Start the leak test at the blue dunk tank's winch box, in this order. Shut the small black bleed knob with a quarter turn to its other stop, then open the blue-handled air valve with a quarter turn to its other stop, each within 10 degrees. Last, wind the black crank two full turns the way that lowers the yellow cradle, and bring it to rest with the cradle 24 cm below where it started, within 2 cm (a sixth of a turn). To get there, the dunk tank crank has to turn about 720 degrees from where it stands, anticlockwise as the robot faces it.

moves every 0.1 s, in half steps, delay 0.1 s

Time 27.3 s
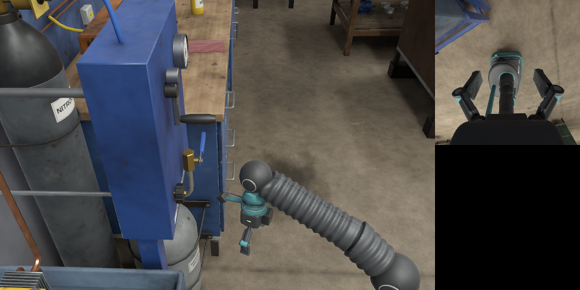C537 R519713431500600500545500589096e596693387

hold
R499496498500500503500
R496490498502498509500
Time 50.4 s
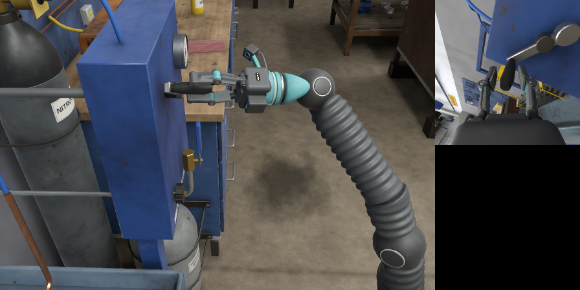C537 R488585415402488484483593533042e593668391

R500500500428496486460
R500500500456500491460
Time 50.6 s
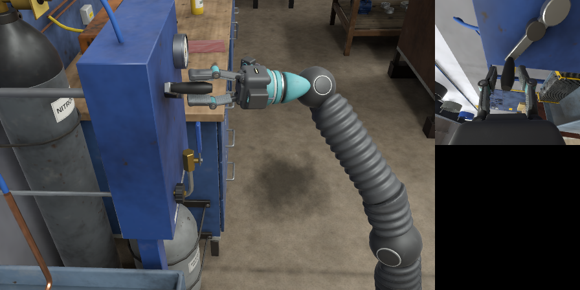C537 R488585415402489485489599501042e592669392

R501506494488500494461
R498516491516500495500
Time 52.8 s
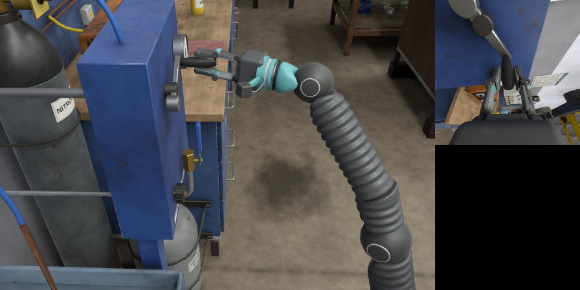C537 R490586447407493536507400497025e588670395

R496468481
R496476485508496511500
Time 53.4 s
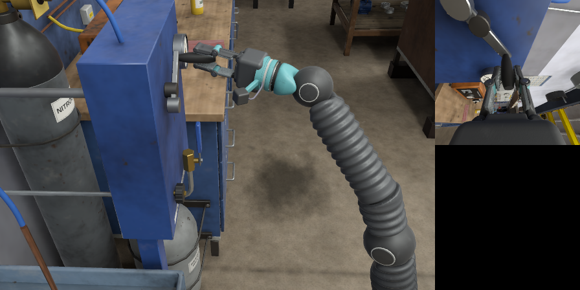C537 R490583445408488537506401485024e589669393

hold
R497482490
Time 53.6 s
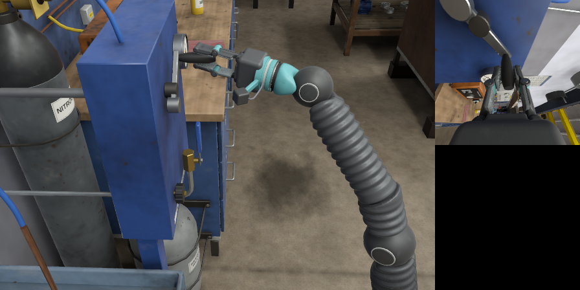C537 R490583445408488538506401485024e589669393

hold
hold
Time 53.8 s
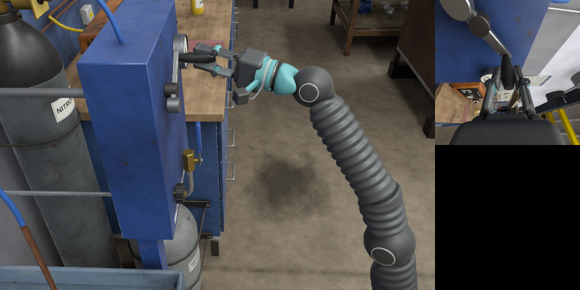C537 R490583445408488538507401485024e589669393

R498490497485492514518
R497496502467488519500
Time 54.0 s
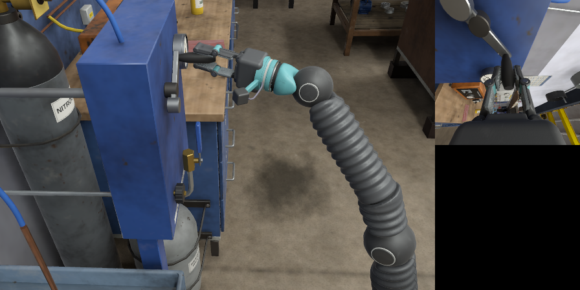C537 R490583445408488538507401486025e589669393

R497498502438484531500
R496498501411480541500
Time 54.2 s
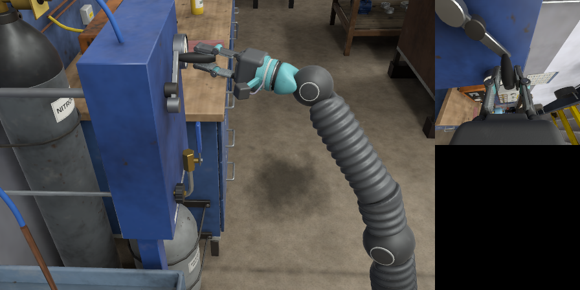C537 R490583445408489537513401501025e589670393

R497496502396478547500
R500496503395480546500
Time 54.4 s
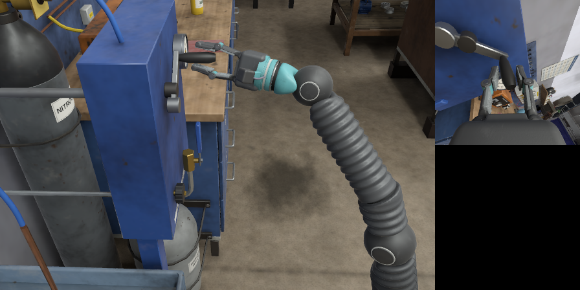C537 R490583445407487535526410536041e589669393

R501498502395480543500
R500498500395478540500
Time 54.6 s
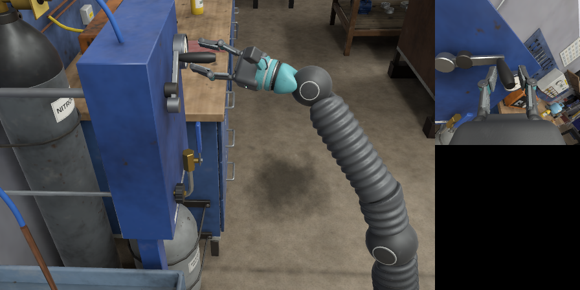C537 R490583446407486534535435568043e590669393

R499498498395478540500
R500496497395478540500
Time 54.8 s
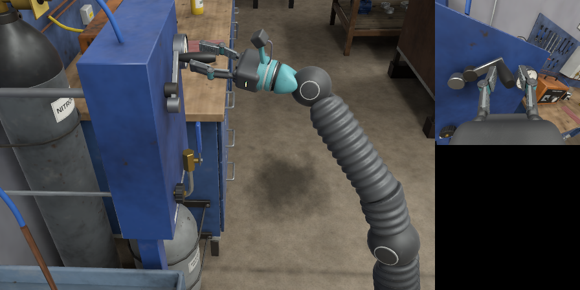C537 R489584446406485532535471589043e591669393

R500496497396476537500
R497500500395476536500
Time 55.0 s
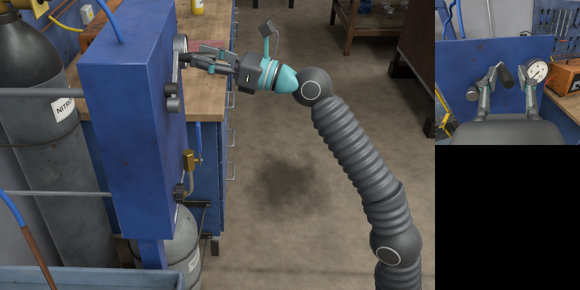C537 R490583446406483530529511595043e592669393

R498500501395476533500
R502498499395474533500
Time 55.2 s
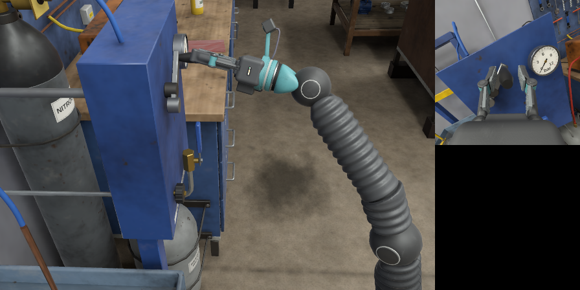C537 R489583446406482529517549585043e592669393

R500500500395474533500
R500498497394474531500
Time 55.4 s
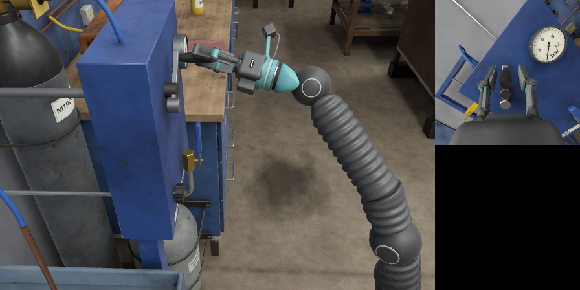C537 R490583446405482526502579561043e592669393

R500500500393472530500
R500500500393472530500
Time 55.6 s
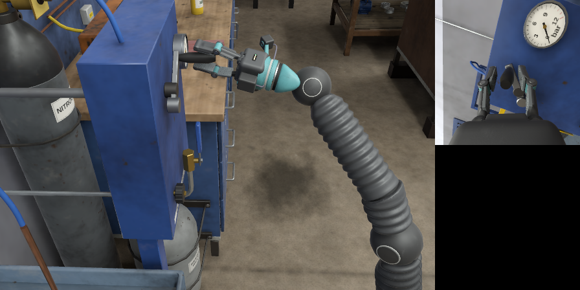C537 R490583445405481525488596526043e593669393

R500500500394472529500
R499498498394472529500
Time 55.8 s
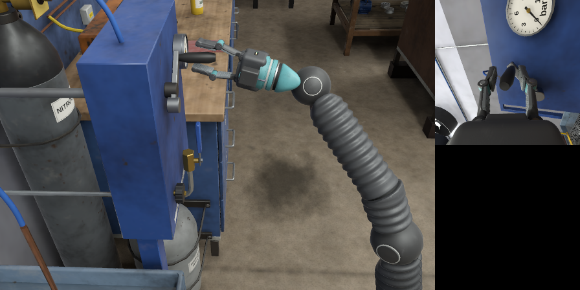C537 R490583445405480522477596487043e593669393

R498500501395472526500
R500500500393470524500
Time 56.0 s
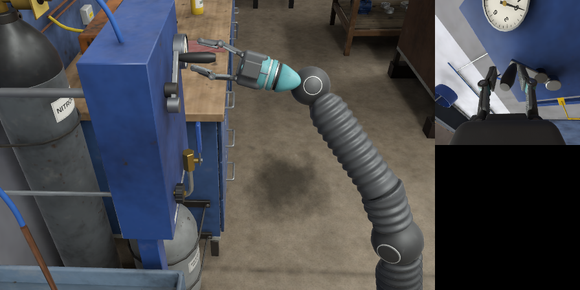C537 R489583445405479521471581449043e593669393

R500500500392470523500
R500500500392470523500
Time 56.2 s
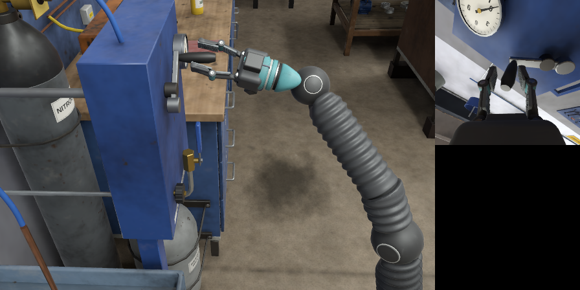C537 R489583445404478518472553420043e593669394

R502498499394470521500
R502498499398470521460
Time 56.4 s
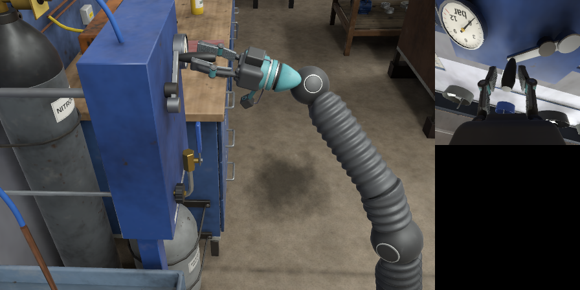C537 R489583445404477517479515403043e593669394

R500500500422476516460
R500500500452484509460
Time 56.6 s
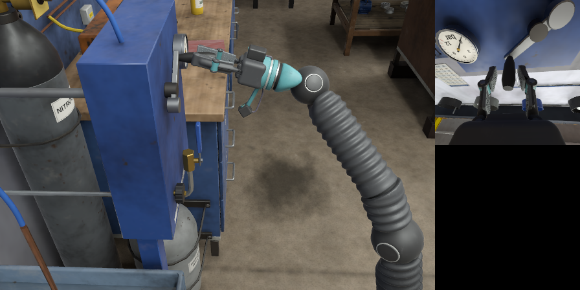C537 R489583445404476515490480403043e593669394

R501494494485494504500
R499486486514500502461
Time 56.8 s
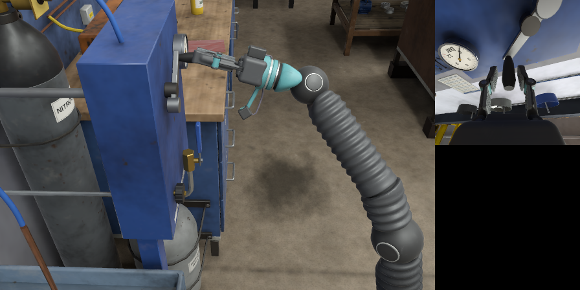C537 R490583445404476514495467406033e593669394

R499474471544502505500
R497464450566502506500
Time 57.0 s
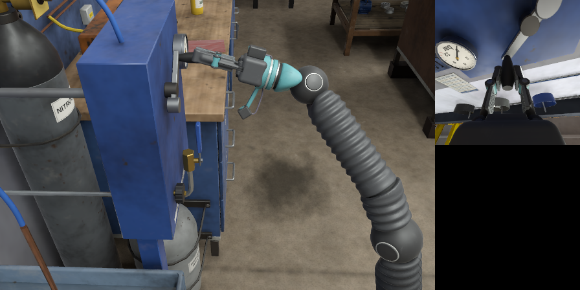C537 R489582444404474512495474404023e593669394

R498462427585504504500
R495468406595504504500
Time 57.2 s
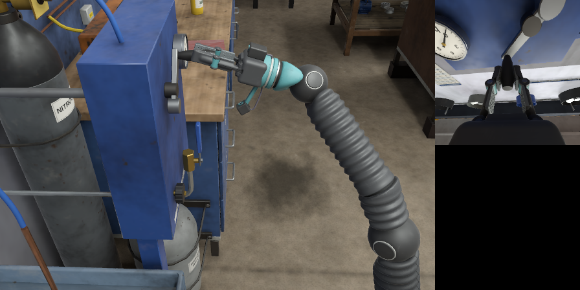C537 R489579441404471506494500400022e592669395

R495488392600502501500
R494510388599502496500
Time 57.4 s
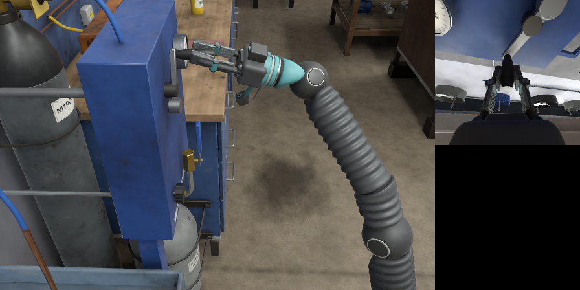C537 R489576434404471497493534406023e590670397

R495540396597504490500
R494562422595506487500
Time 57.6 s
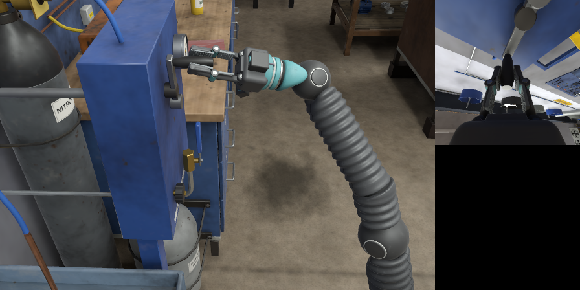C537 R488577423404476487494566425024e587670397

R496578448598506487500
R497586470599504489500
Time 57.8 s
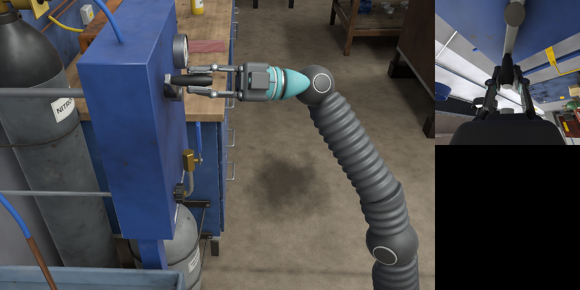C537 R488583415403486483496588452023e590669393

R498592494600504491500
R501594514598502492500
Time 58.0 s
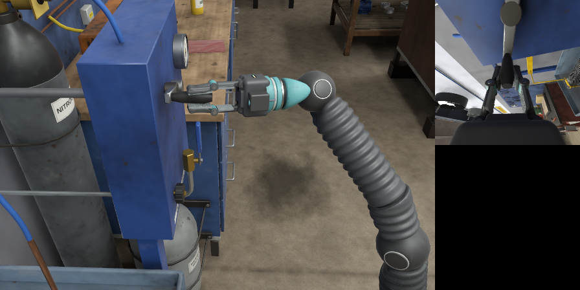C537 R488590411402495480498599487022e594668390

R500594537598502492500
R503588558596502491500
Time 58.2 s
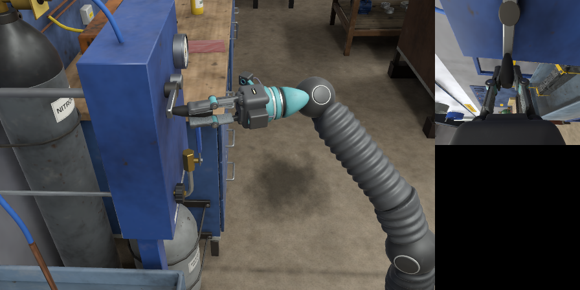C537 R488598411402504481500597523022e598667387

R502576580597502493500
R504562596594502493500
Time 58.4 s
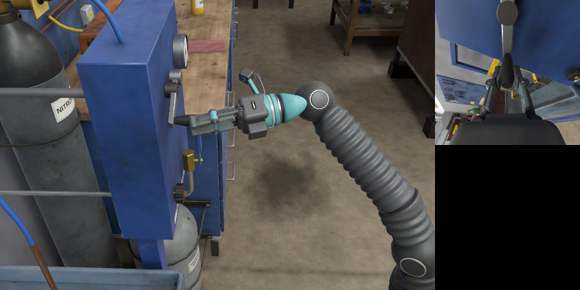C537 R488605413402513484502583556021e601667385

R505544608585502494500
R506526612572502496500
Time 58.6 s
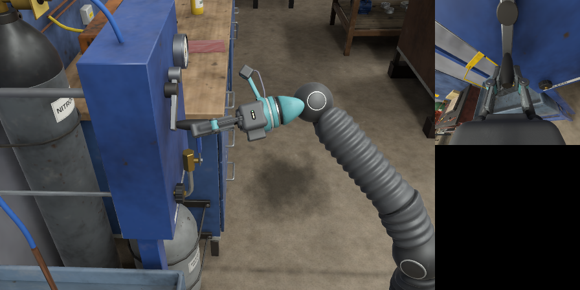C537 R488611418403520490503559581021e602667386

R505510604552502499500
R504500586532502503500
